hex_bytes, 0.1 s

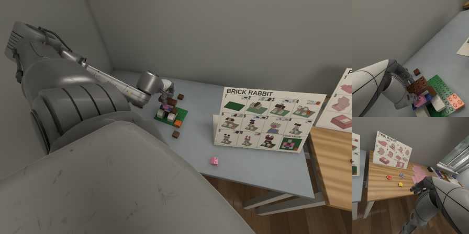R 658 411 -77, 0 100 0, 83 0 56, 104, tips 9 -10 133, 25 112 135, 7 113 135, -11 113 131. L -42 636 557, 0 100 0, -41 0 -91, 26, tips 15 -28 134, 25 -70 135, 6 -70 134, -11 -47 60. Base. Head 55 55. Camera 767, 0 82 57, 100 0 0

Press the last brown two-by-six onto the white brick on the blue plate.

800800800800800800000800800800800800800800800800800800800800800800800800800BE08008008007FF7F28008017F2800800800800800800800800800
